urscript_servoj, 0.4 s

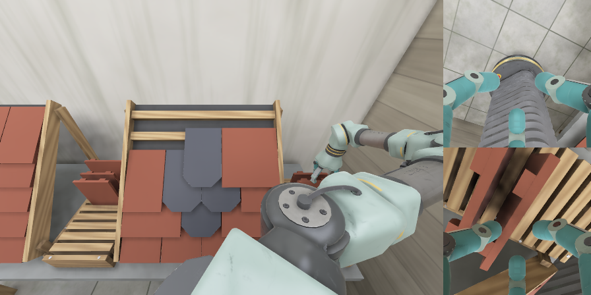R joints 81 133 -107 91 -106 78 -11, -22 -705 1007, 1 0 -100, -57 82 -1, 37, tips 0 -26 147, 22 13 147, -24 14 147. L joints 103 96 -86 115 -134 134 -30, 290 521 1168, 0 0 -100, 100 0 0, 40, tips 0 28 147, 24 -14 147, -24 -14 147. Torso joints 500. Base. Head -56 38. Camera 70 -72 1548, 45 -65 -62, -82 -57 0
servoj([1.4171, 2.3203, -1.8640, 1.5846, -1.8488, 1.3689, -0.1936]) # right
rq_move(189) # right
set_thumb([0.000, -0.026, 0.147]) # right
set_index([0.022, 0.013, 0.147]) # right
set_middle([-0.024, 0.014, 0.147]) # right
servoj([1.7971, 1.6841, -1.4947, 2.0133, -2.3330, 2.3460, -0.5322]) # left
rq_move(182) # left
set_thumb([0.000, 0.028, 0.147]) # left
set_index([0.024, -0.014, 0.147]) # left
set_middle([-0.024, -0.014, 0.147]) # left
set_torso([0.500])
set_base([0.000, 0.000, 0.0000])
set_head([-0.9701, 0.6619])

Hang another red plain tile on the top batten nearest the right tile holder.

servoj([1.4452, 2.3103, -1.9068, 1.5643, -1.8512, 1.3424, -0.1917]) # right
rq_move(203) # right
set_thumb([0.000, -0.022, 0.146]) # right
set_index([0.019, 0.012, 0.147]) # right
set_middle([-0.020, 0.011, 0.146]) # right
set_thumb([0.000, 0.029, 0.147]) # left
set_base([0.000, 0.000, -0.0001])
